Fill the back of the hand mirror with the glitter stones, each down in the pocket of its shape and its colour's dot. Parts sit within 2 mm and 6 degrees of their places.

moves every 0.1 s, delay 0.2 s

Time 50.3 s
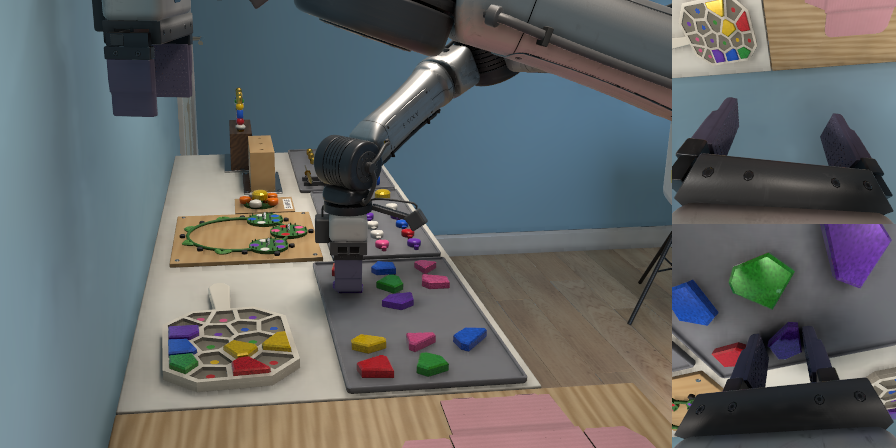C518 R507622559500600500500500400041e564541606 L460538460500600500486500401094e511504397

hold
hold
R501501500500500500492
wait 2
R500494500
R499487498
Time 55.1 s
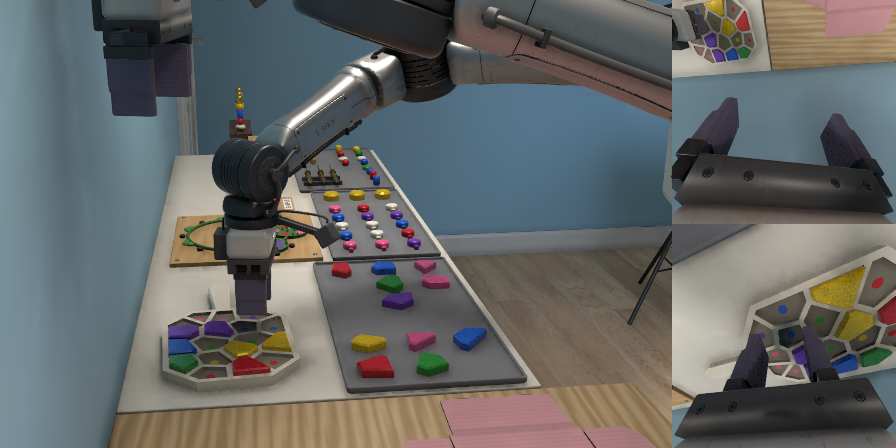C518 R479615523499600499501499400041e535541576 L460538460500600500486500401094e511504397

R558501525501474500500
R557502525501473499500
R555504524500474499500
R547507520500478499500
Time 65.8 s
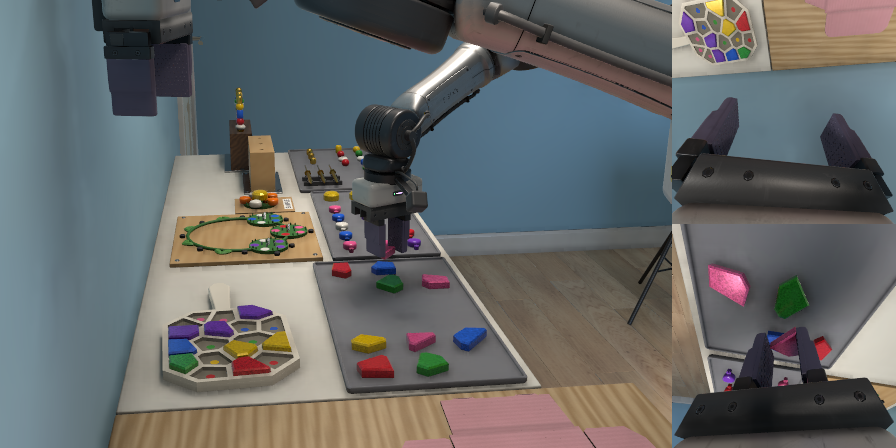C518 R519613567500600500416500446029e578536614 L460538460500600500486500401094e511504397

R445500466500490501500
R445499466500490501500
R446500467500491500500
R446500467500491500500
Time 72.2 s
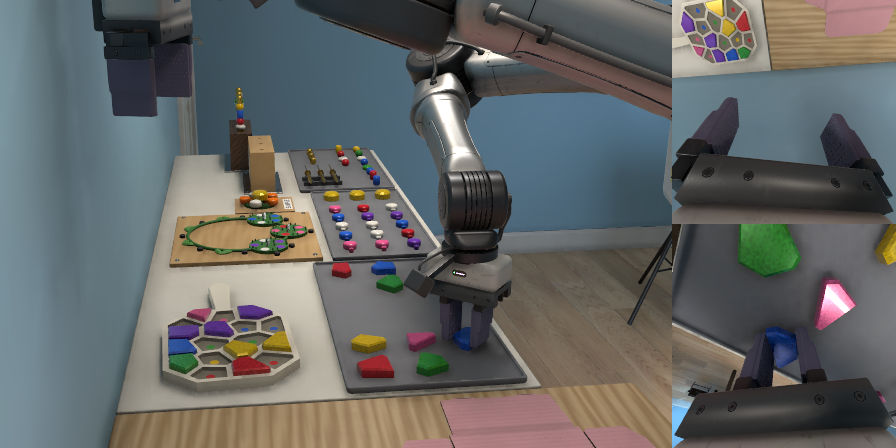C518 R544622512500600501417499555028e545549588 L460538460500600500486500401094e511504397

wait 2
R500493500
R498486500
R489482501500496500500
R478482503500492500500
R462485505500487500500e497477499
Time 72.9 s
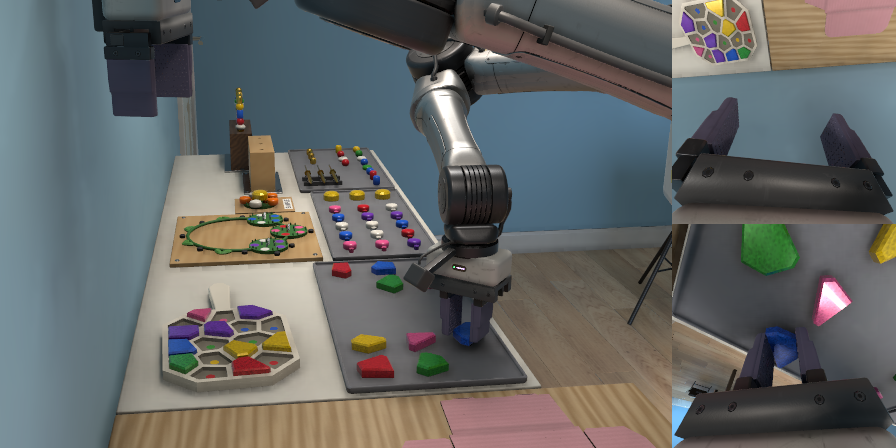C518 R544621512500600501417499555028e545548589 L460538460500600500486500401094e511504397

R449489506500482500500
R442494506500480500500
R442498506500479500500
R442500506499479500500
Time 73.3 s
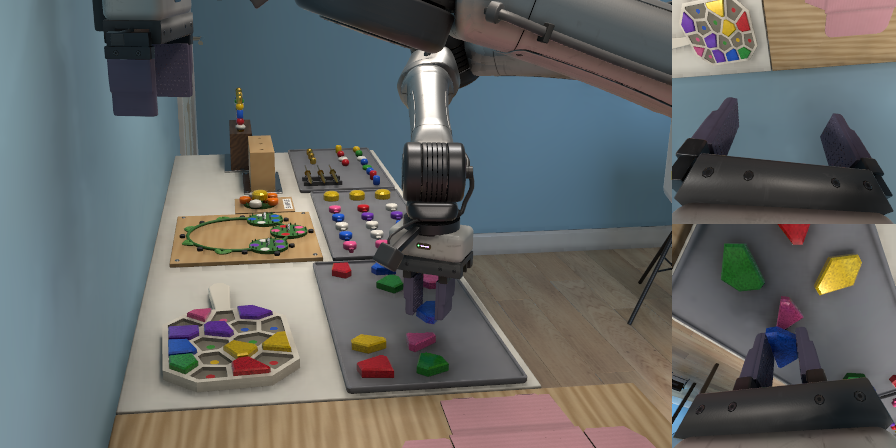C518 R529614514500600501408500539028e544539589 L460538460500600500486500401094e511504397

R441500507499479501500
R441502507500479501500
R444504506500479501500e486503480
R452506505500482500500e487504480
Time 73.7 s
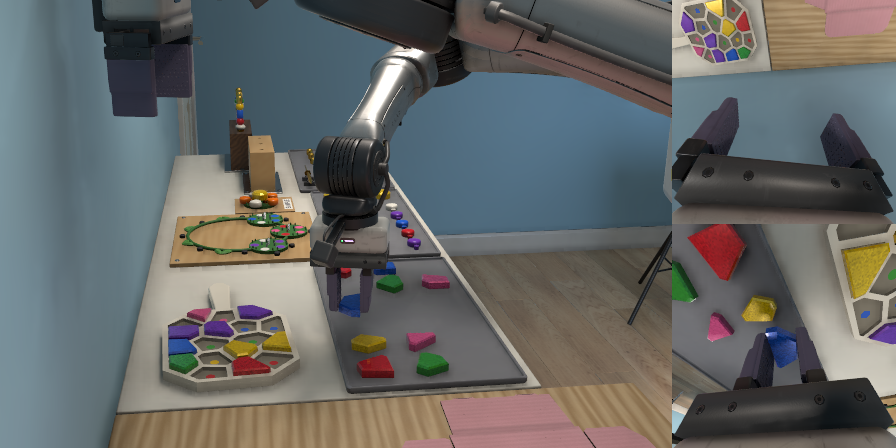C518 R507613516500600500401500514028e540538584 L460538460500600500486500401094e511504397

R463507504500486500500e489506482
R479508502500492501500
R492507501
R500505501
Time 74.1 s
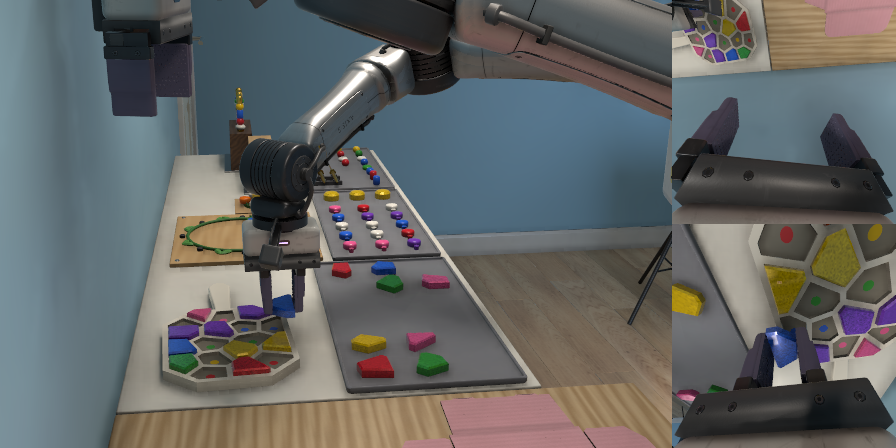C518 R484615519500600500401500484028e535540576 L460538460500600500486500401094e511504397

R501503500
R500502500
hold
hold
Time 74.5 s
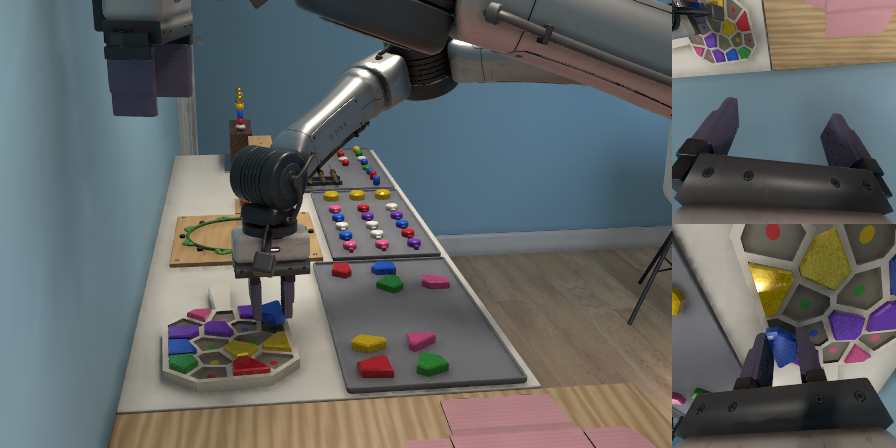C518 R482617519499600500402499482028e534541575 L460538460500600500486500401094e511504397

hold
hold
R501503499
R501507499501499500500
R500508499
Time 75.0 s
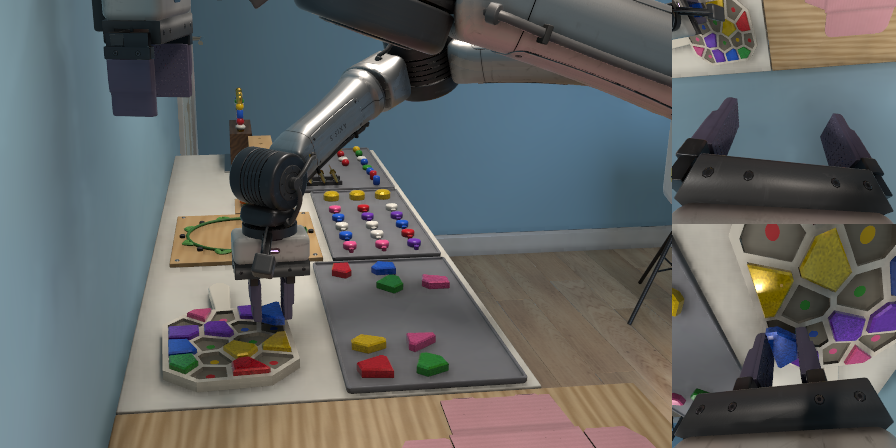C518 R482618519499600500402499482028e534541575 L460538460500600500486500401094e511504397

R500507500500500501500
R500505500
R500503501500500500510
R500502500500500500505
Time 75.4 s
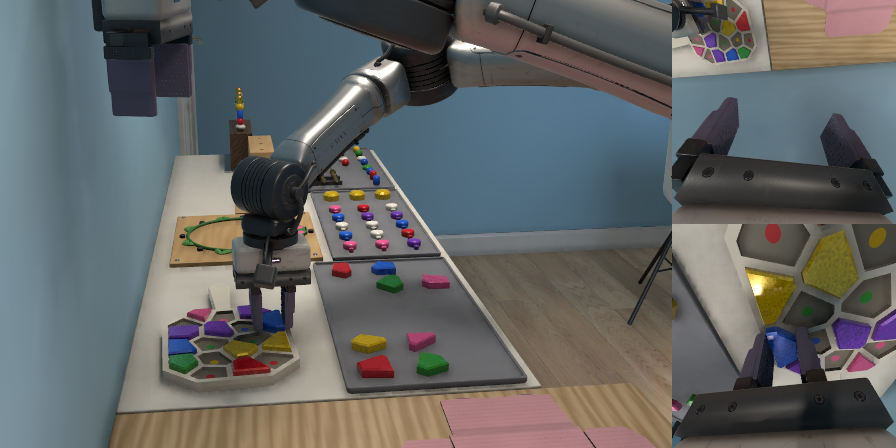C518 R482621519499600500402499481028e534543574 L460538460500600500486500401094e511504397

hold
hold
hold
hold
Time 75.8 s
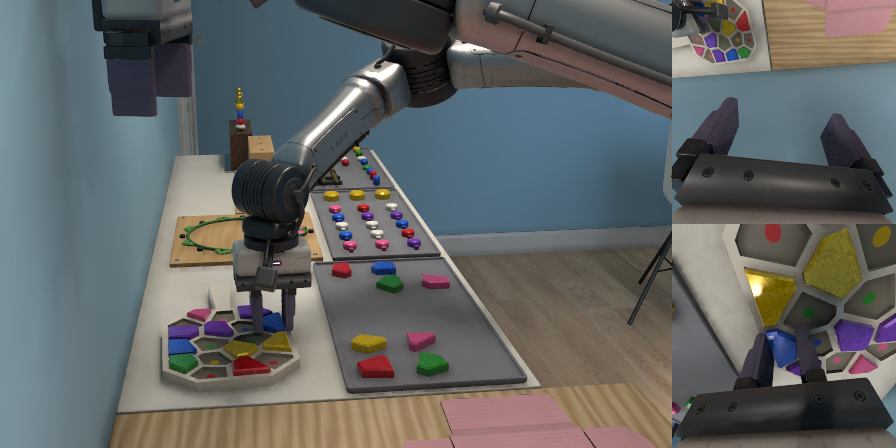C518 R482621519499600500402499481030e534543574 L460538460500600500486500401094e511504397

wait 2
R500496500
R501491501500500500512
R508487508
R518487518500501500500
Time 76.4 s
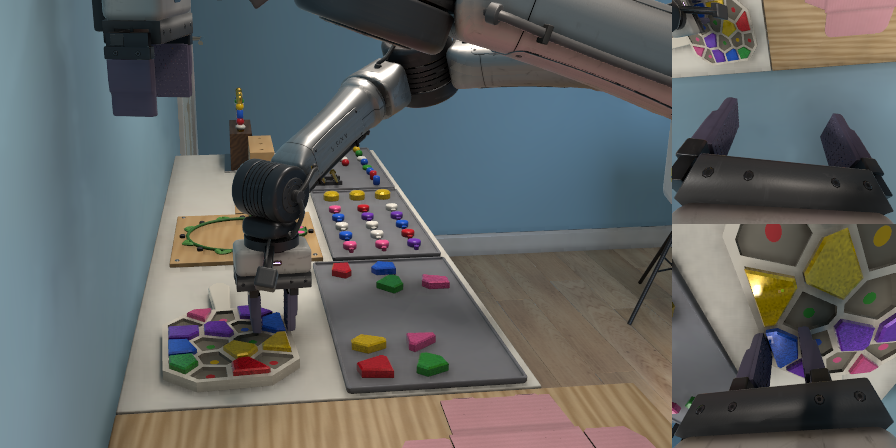C518 R482621519499600500402499481033e534543574 L460538460500600500486500401094e511504397

R531490532500502499500
R541494543500502499500
R546497548500502499500
R547499549500502499500e545493545
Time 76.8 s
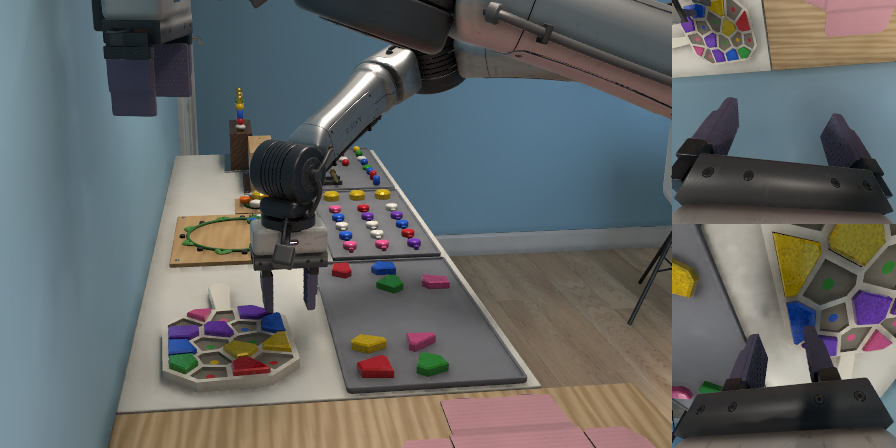C518 R489616526499600500402499483045e540539583 L460538460500600500486500401094e511504397

R547502548500502499500e548494542
R546504546500502500500e551496538
R540507539500502499500
R530507530500502499500
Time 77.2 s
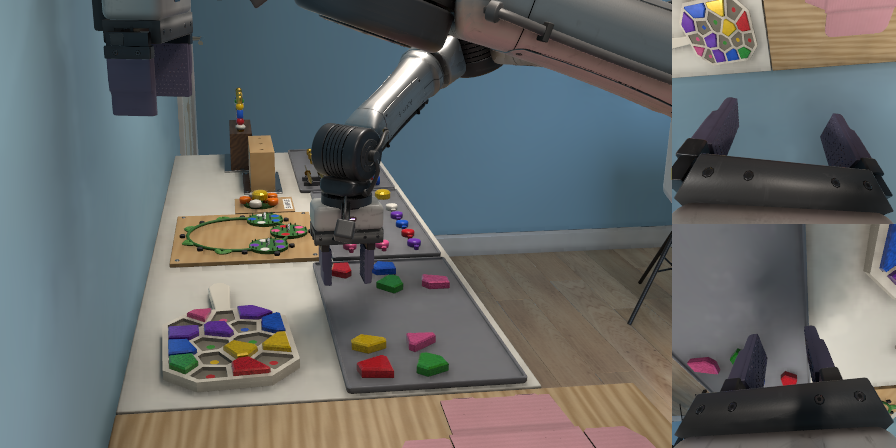C518 R509615546499600500401499485045e559536603 L460538460500600500486500401094e511504397

R516508517
R506506507
R501504501
R500503500
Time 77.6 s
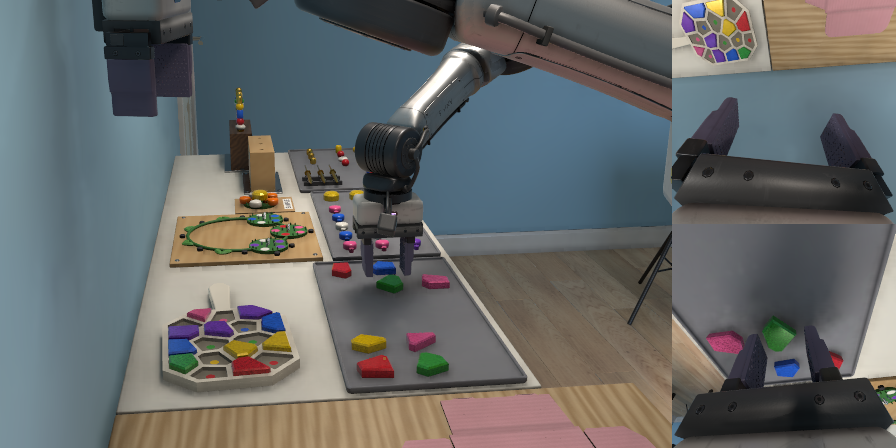C518 R522618559500600500401500488045e574537612 L460538460500600500486500401094e511504397

hold
hold
hold
R500505500
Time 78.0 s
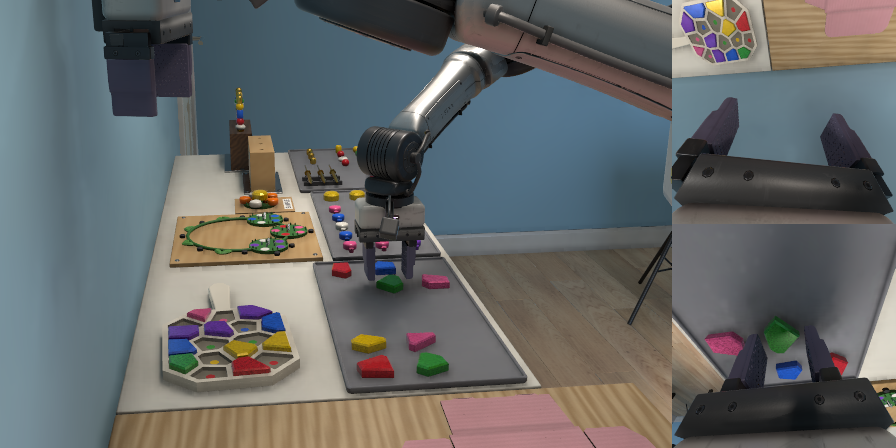C518 R522619560500600500401500488045e574538612 L460538460500600500486500401094e511504397

R501509501500499500500
R501508501
R500504501500500501486
R499502500500500501500
R500501500500499500500
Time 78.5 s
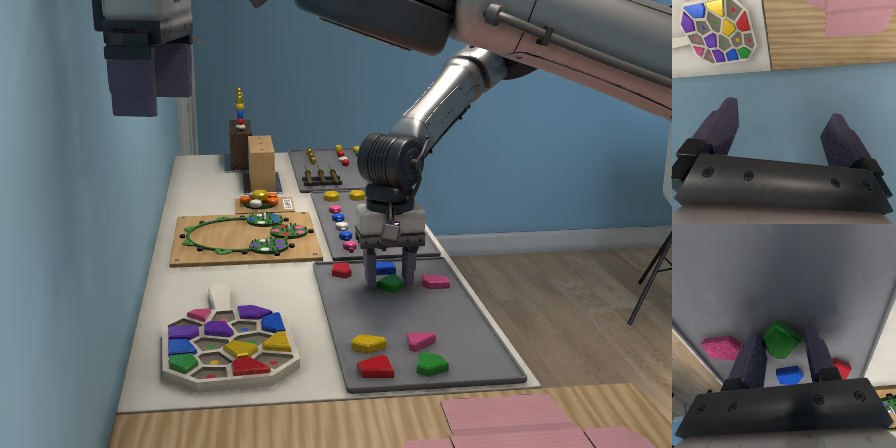C518 R523622560500600500401500487045e574539612 L460538460500600500486500401094e511504397

hold
hold
hold
hold
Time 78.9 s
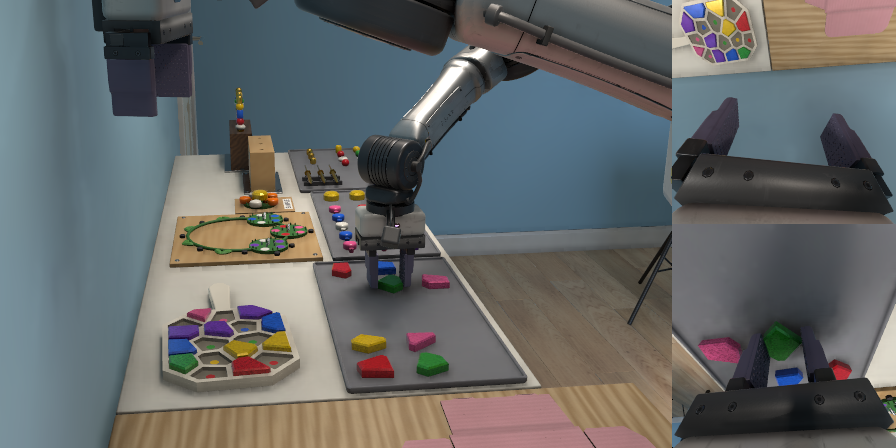C518 R522622560499600500401499486037e574539612 L460538460500600500486500401094e511504397

R500500500500500500492
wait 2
R500493500
R499486498500498500500
R492482492500491500500
R483482482500482500500
R471485469500469500500e464491480
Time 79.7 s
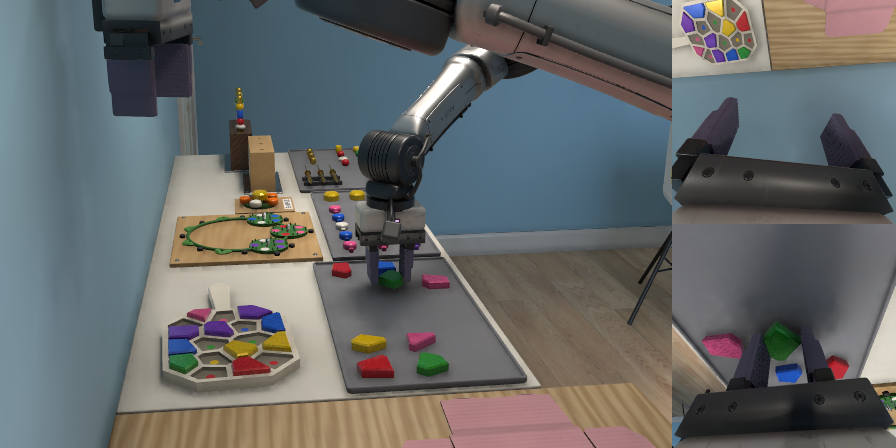C518 R522620560499600500401499485037e574538612 L460538460500600500486500401094e511504397

R463489459500459500500e454491471
R458494454500453500500e449496463
R457499452500451500500e450499457
R457500452500451500500
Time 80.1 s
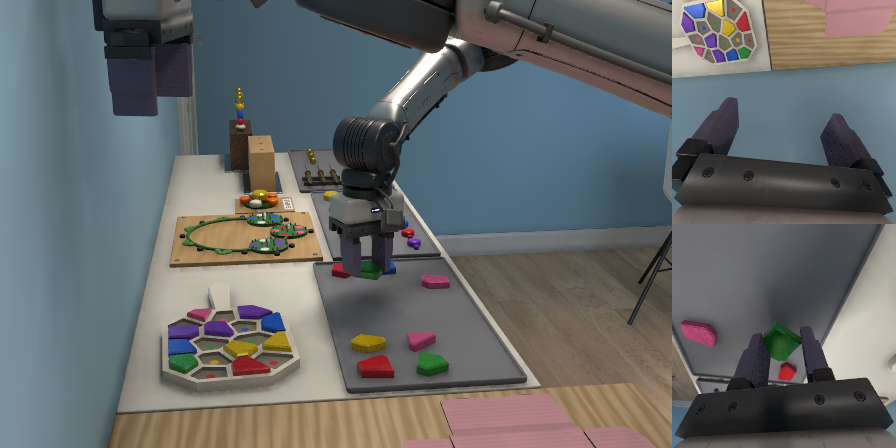C518 R511613548500600500416500446037e561535604 L460538460500600500486500401094e511504397

R457500453500451501500
R456501453500451501500
R458504454500452500500
R465506460500459500500
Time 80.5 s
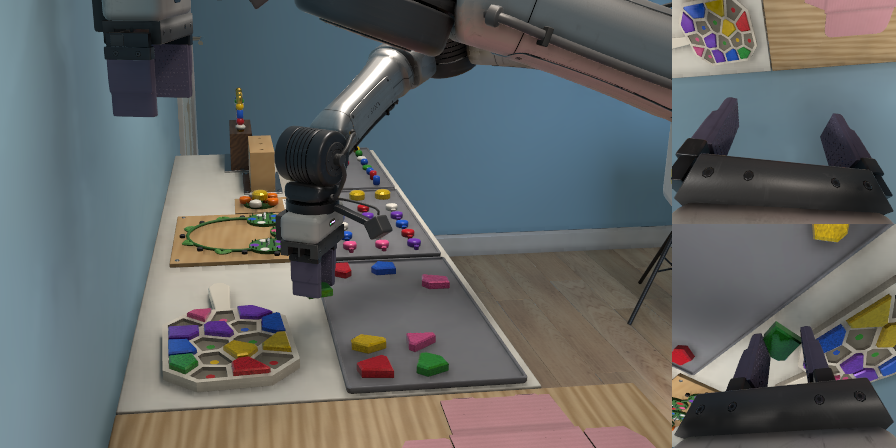C518 R493613528500600500472500404037e541535586 L460538460500600500486500401094e511504397

R473507470500469501500
R485508484500482501500
R494506495
R499505501500498500500
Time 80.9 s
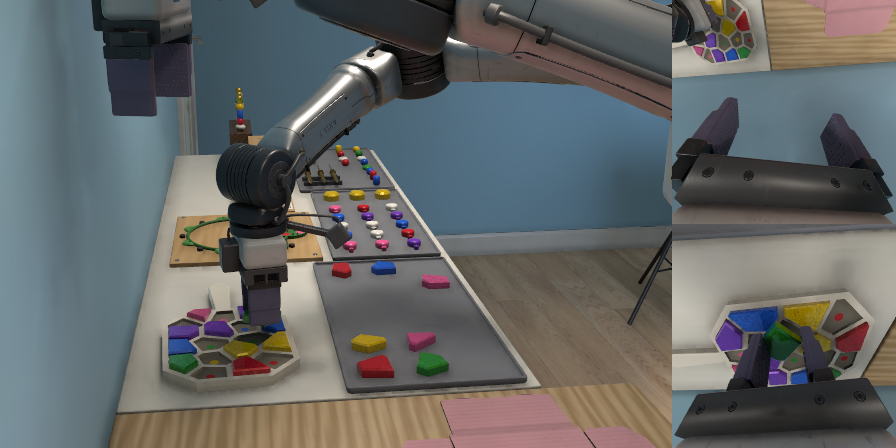C518 R478615511500600500530500405037e530540567 L460538460500600500486500401094e511504397

R500503501
hold
hold
hold
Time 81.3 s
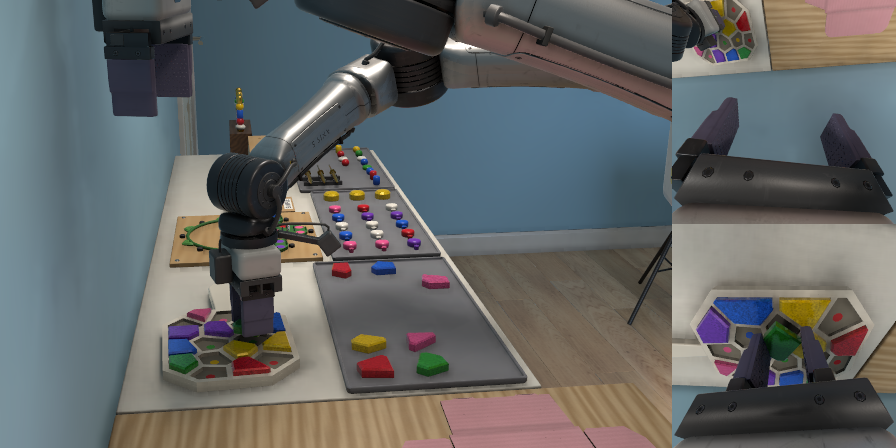C518 R476617510500600500537500407037e529542565 L460538460500600500486500401094e511504397

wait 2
R500502500
R501505500499500501500
R501506500
R500504501
